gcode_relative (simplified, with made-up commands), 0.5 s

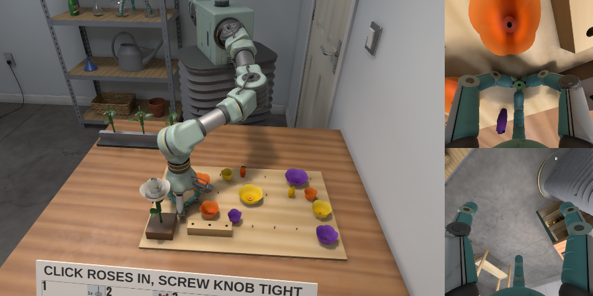R 348 -399 343, 0 0 -100, 0 100 0, 142, tips 0 -82 147, 71 41 147, -71 41 147. L 388 678 8, 0 0 -100, 34 94 0, 25, tips 0 21 133, 17 -10 133, -18 -10 133. Base. Camera 492 1307 672, -28 -76 -58, -94 34 0

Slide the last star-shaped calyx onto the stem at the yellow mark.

T2 G91 G1 X-0.4 Y-2.6 Z20.1 A0.0 B0.0 C0.0 S10.2
T2 M100 (thumb) 0.0 1.4 -0.7
T2 M100 (index) 0.3 0.2 -1.2
T2 M100 (middle) 2.8 1.5 -2.0
